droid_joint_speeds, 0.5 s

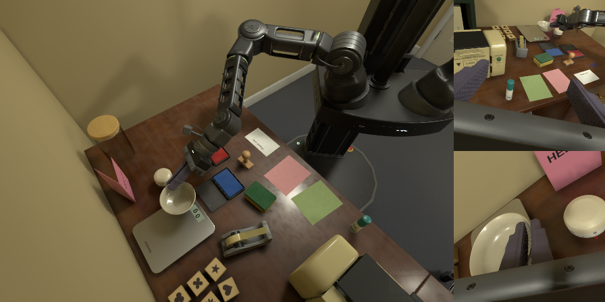R joints -74 -68 -98 105 33 -46 99, 494 -700 97, 58 -60 -55, -81 -49 -33, 7. L joints -4 -2 -16 128 57 63 55, 432 75 323, 24 -90 -37, -97 -24 -3, 110. Torso joints 507. Camera 804 -468 774, -56 -10 -82, -15 99 -2

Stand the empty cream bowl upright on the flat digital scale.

[-0.60, -0.07, -0.27, -0.64, 0.04, 0.07, 0.02, 1.00, 0.01, 0.00, 0.00, 0.00, 0.00, 0.00, -0.01, 0.00, 0.002]
